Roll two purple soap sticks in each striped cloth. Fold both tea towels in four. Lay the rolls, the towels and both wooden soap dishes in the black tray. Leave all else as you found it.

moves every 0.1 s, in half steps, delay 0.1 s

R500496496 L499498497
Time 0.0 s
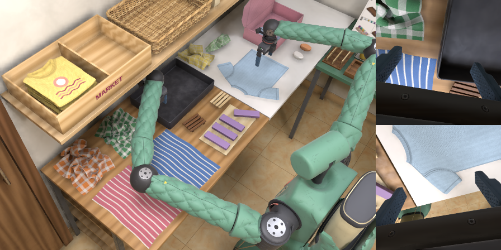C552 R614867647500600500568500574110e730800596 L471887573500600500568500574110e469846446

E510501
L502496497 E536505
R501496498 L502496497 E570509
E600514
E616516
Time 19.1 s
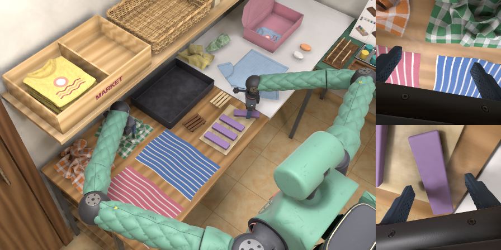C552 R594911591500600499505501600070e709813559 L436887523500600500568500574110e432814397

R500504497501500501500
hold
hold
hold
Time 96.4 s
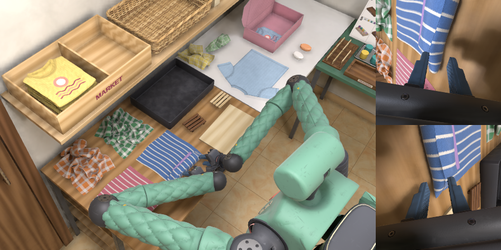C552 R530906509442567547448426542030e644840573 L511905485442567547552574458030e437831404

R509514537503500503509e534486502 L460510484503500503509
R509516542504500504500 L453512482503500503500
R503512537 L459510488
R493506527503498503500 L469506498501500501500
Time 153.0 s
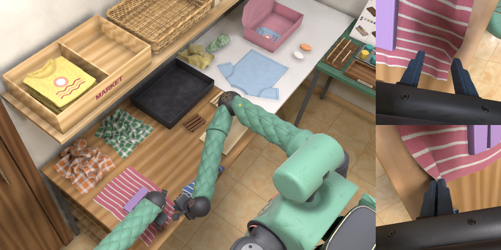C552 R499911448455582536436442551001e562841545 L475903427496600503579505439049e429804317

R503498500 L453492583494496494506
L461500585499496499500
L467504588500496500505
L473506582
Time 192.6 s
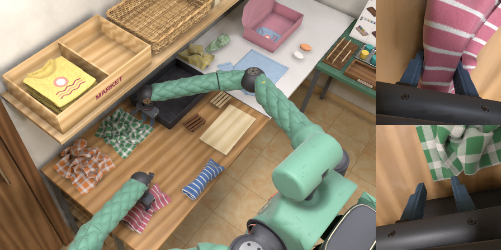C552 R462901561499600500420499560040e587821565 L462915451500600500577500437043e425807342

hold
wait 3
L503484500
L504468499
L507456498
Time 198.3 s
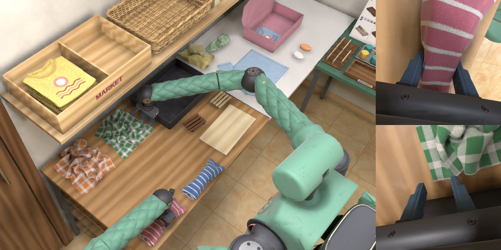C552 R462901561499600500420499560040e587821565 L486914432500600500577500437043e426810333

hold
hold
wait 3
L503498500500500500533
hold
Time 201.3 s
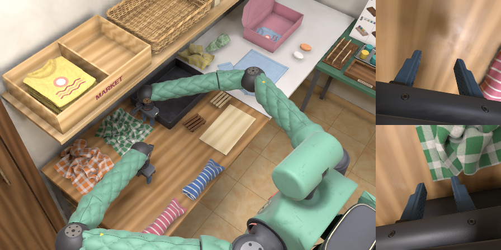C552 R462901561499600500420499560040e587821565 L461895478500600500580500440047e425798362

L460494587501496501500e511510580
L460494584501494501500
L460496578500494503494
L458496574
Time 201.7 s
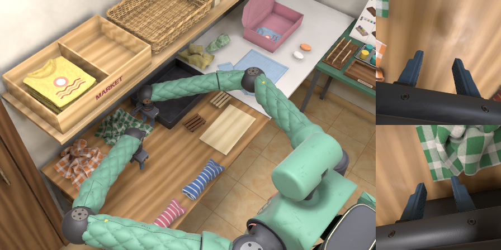C552 R462901561499600500420500560040e587822565 L452895495501600499582499443041e427799376

L461498568501496501500e516516572
L461500560
L461504557501498501500
L462514553500498500500
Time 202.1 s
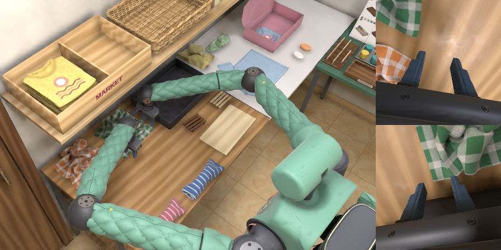C552 R462901561499600500420499560040e588822565 L443895509500600500584500445041e429801388

L465522550
L464528546501498501500e521536562
L468530539e521534556
L481518526e518524545
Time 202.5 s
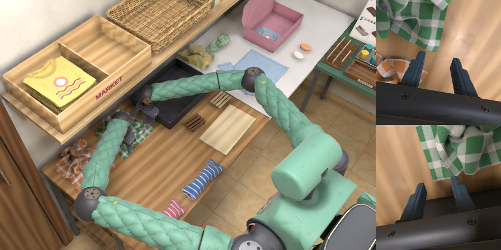C552 R462901561499600500420499560040e588822565 L436900520500600499584499446041e432806397

Le510520527
L501498499
hold
hold
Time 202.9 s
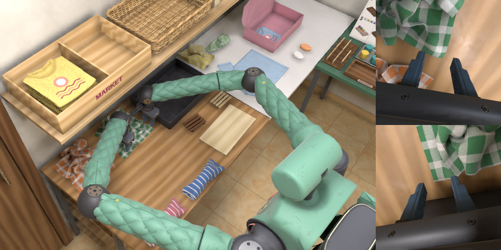C552 R462902561499600500420500560040e588822565 L434903522500600500584500446041e433807400

hold
hold
L500498497
hold
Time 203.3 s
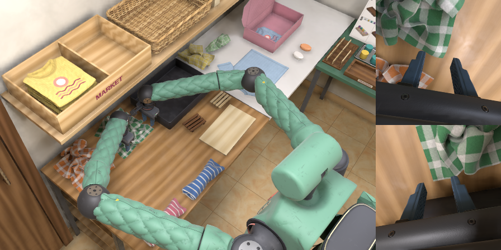C552 R462901561499600500420499560040e588822565 L434902522500600500584500446041e433807400

hold
hold
R497514506 L499512499
R492530511500500500503 L494528503500502500500
R492540511 L494536503500504500500
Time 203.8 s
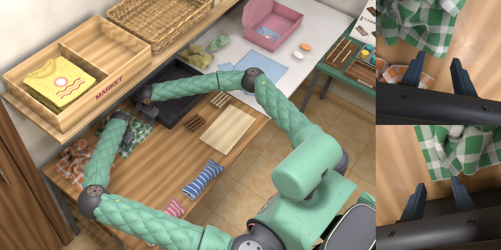C552 R461903562499600500420499560040e587822565 L433904522500600500584500446041e433808400

R493536507 L497532503500504500500
R499532504 L499528499500504500500
R503528500 L501526499
R501524499 L500524497e512524525
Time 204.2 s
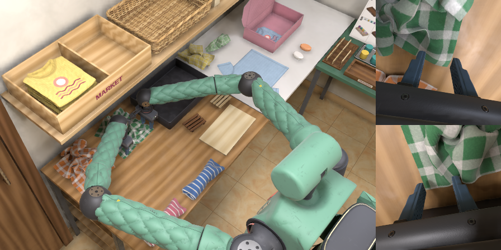C552 R460911564500600500420500560043e585827563 L432912523500600500583499444041e434813402

R501522499500498500500 L501520499e512522525
R501514499 L501510499
hold
hold
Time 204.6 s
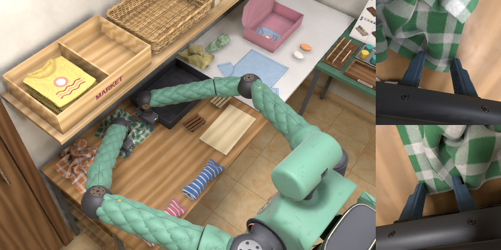C552 R460916564500600500419500559043e584830562 L433916523500600500583500444041e434814403

hold
hold
hold
R500496497
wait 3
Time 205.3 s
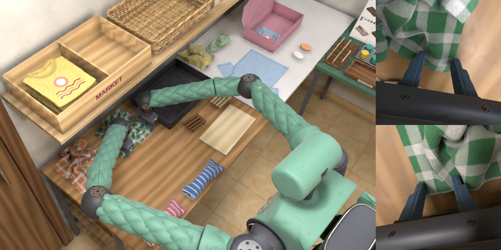C552 R460915563500600500419500559043e584830562 L433915523500600500583500444041e434814403

L501498499
R501500499 L501502499
R501502499 L501504499
R501504499 L501504499
R501504499 L501502499
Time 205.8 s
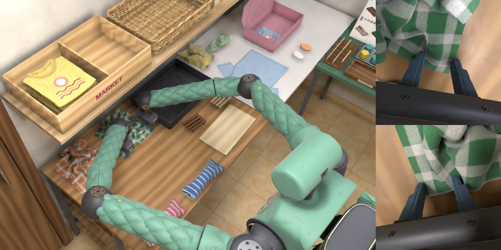C552 R460916563500600500419500559043e584830562 L432916523500600500583500444041e434815403

R503504497 L501504499
R501504499501500499492 L501504499500500500494
hold
R500504500500500500493 L499504499500500500490
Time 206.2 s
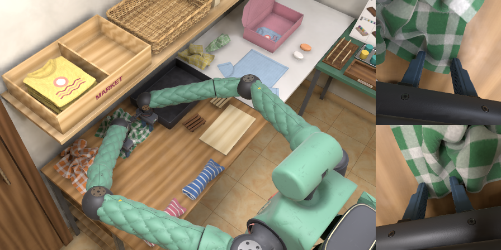C552 R460917563500600500419500559035e584830562 L432917523500600500583500444036e435815404

R500504500
R499504501500500500494 L500504500500500500492
L499504501
R500504500500500500494 L499504501500500500494
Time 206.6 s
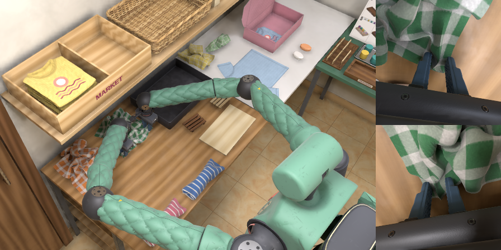C552 R459917564500600500419500559023e583831562 L432917523500600500583500444023e435816404

R500502500
R500502500500500500494 L500504500500500500494
R499504501 L499504499
R500502500500500500497 L499504499500500500496
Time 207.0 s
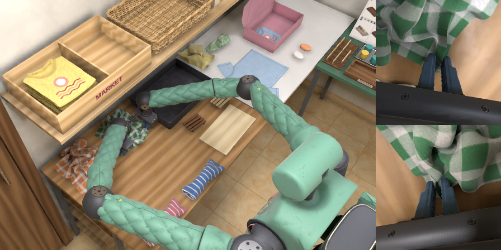C552 R459917564500600500419500559011e583831561 L432917523500600500583500444011e435816404

R500502500
R500502500500500500495 L500502500500500500495
R499504501
R500502500 L500504500
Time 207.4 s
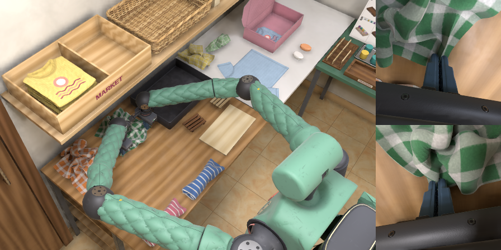C552 R459917564500600500419500559003e582831561 L431917524500600500583500444003e435816404

hold
hold
L501502499
R501504499
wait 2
R508482494 L507482493
R518462490 L510462487
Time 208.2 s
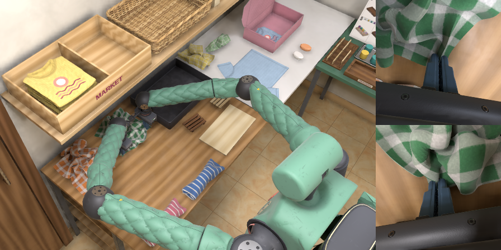C552 R458917564500600500419500559003e582831561 L431917524500600500583500444003e435816405

R527444484 L515444481
R532442478500502500500 L521440476500502500500
R541440473e523478514 L529442470e497476486
R548444465500502500500 L536446463500504500500e493474482
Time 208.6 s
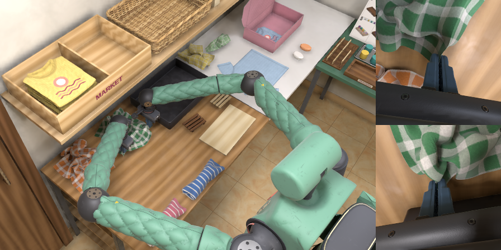C552 R464907561500600500420500560002e588827565 L434907520500600500582500443003e433811399

R555446461500504500500 L542446457500504500500e490476476
R559448457 L546446453499506499500
R560448455 L547448451499504499500
R560446455499502499500 L549446453499504499500e493478470
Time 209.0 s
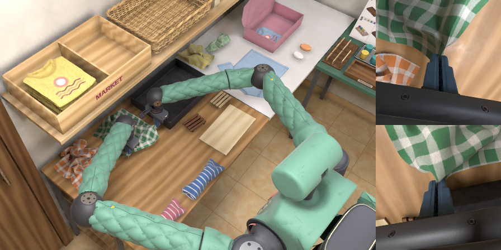C552 R475897553499600501421499561002e598821569 L443896511500600500580500441003e430803391

R556444457499504499500 L548446454500504500500e494476475
R555442458 L546442456500504500500e495476476
R553442460 L546442456e495478473
R555440461499502499500 L546440456499502499500e497478477
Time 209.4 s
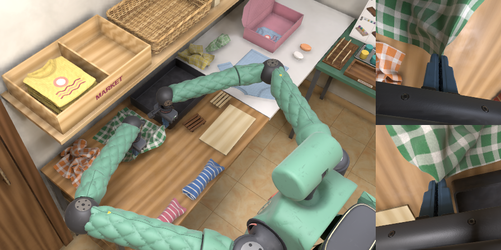C552 R486885545499600501422499562002e608816573 L452885502499600501579501439003e428796383

R550436463 L542438457499504499500e498476482
R550438463500502500500 L542438457e498476479
R548438463 L541436461e500476480
R545436465 L539436463500502500500
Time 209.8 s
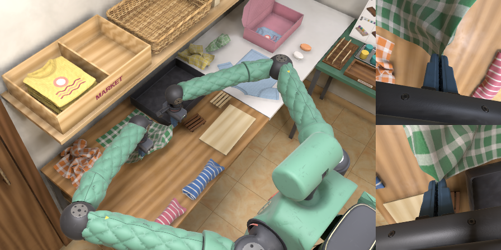C552 R497873538499600501423499563002e616810575 L461873494500600500578500437003e427790376

R538436470 L535436467
R532434473e510472501 L531436471e501494496
R528436474499502499500 L528438474e503476491
R525438477 L525438477e504470493
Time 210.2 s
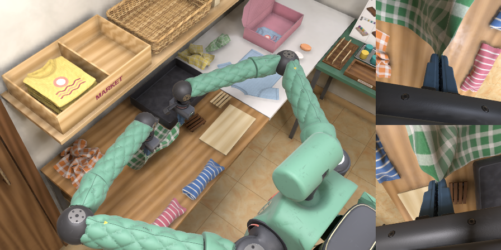C552 R504860532499600501423499563002e622805576 L468860488499600500577501437003e427784370

R524438481 L521436479e506470494
R520438483 L520438480e504478496
R514460489 L513460487
R506482494
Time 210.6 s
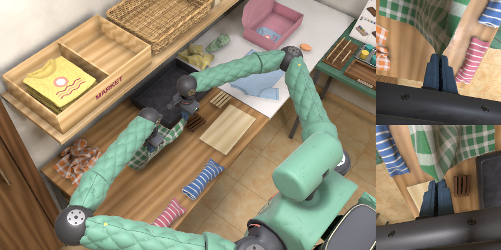C552 R508849528500600500423499564002e625799576 L472848484499600500577501437003e428777366

hold
hold
hold
hold
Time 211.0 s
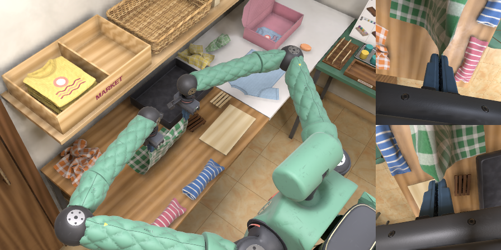C552 R508848528500600500423500564002e625798576 L472848484500600500578500437003e428776366

hold
L503496497
hold
hold
hold
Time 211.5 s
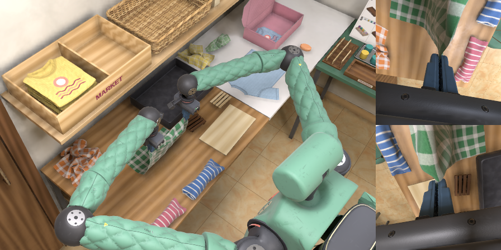C552 R509848528500600500423500564002e625798576 L472848484500600500578500437003e428776366

hold
L501496496
hold
hold
hold
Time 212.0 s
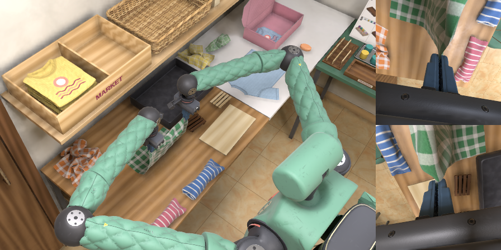C552 R509848528500600500423500564002e625798576 L472848483500600500578500437003e428776366

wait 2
R513472493 L508474489500502500500
R527448487 L517450477
R534434483 L521436470
R534438480 L524438470e504478487
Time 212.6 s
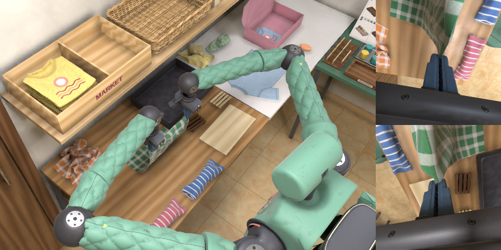C552 R511844528500600500423500564002e627796576 L473843482500600500577500436003e429774364

R530442484501498499500 L521442473e506476489
R530446484 L524446476
R528450483501500501500 L524450476501500501500
R528450480504500504500e513478498 L525450477503500503500
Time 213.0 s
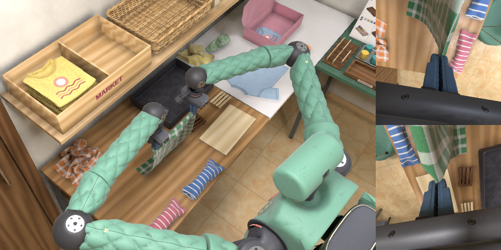C552 R517832524500600501423499563002e631791576 L478832476500600501577501436003e430768359

R529450478504500504500e516474498 L527450476504500504500
R529452478504500504500 L525454474503500506500
R528458480504500504500 L524458476503500506500
R522462483504500504500 L520462480503500506500
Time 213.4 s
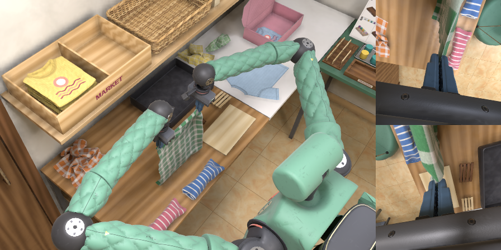C552 R523822520497600503423495563002e635786576 L483822472497600503577504436003e431764356

R520466486504500504500 L517466483504500504500e506482494
R515468487 L515470484503500503500
R514472489503500503500 L513472487503500503500
R513476490503500503500 L511476489501500504500
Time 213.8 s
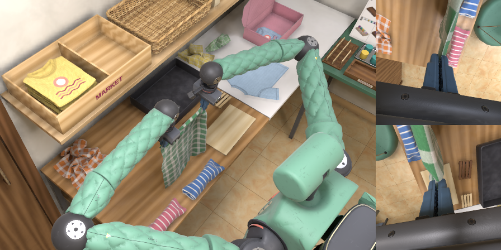C552 R526816517494600506423491563002e638782575 L487816469494600506577508436003e433759353

R508484494
L503494494
hold
hold
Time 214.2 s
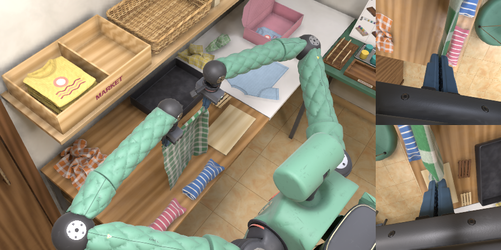C552 R528813516492599507423490563002e639781575 L488813468492599507577510437003e433758353

hold
hold
hold
hold
